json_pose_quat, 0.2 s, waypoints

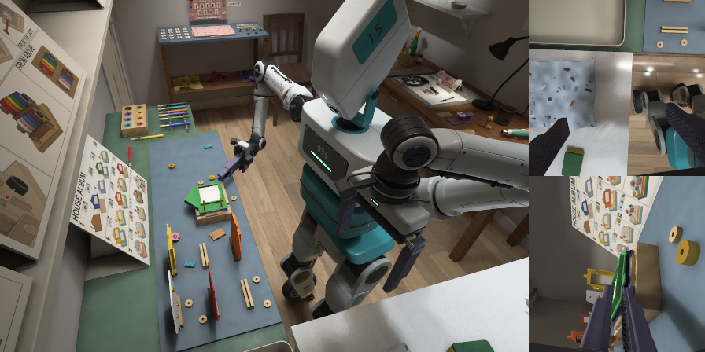R 330 -352 75, 85 52 -4, -1 -7 -100, 12. L 287 334 403, 0 0 -100, 0 -100 0, 128. Base. Camera 634 570 912, -36 -67 -65, -89 45 3
{"right": {"position": [0.330, -0.352, 0.075], "rotation": [0.593, -0.640, 0.336, -0.355], "gripper": 0.012}, "left": {"position": [0.287, 0.334, 0.403], "rotation": [0.000, -1.000, 0.000, 0.000], "gripper": 0.128}, "base": [0.000, 0.000, 0.000]}

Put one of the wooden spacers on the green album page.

{"right": {"position": [0.331, -0.352, 0.086], "rotation": [0.594, -0.639, 0.339, -0.352], "gripper": 0.036}}
